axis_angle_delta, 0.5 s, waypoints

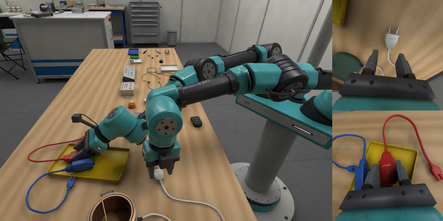R 1012 -256 828, 77 -25 -58, -31 -95 0, 40. L 840 -12 864, 5 -2 -100, -95 30 -5, 45. Camera 1054 299 1324, -50 -67 -55, -81 59 2

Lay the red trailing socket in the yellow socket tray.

right position: 0.0 -0.1 -0.1; rotation: 0.31 0.95 0.02 0.4; gripper: 5.2
left position: 0.0 0.0 0.0; rotation: -0.38 0.91 -0.16 0.2
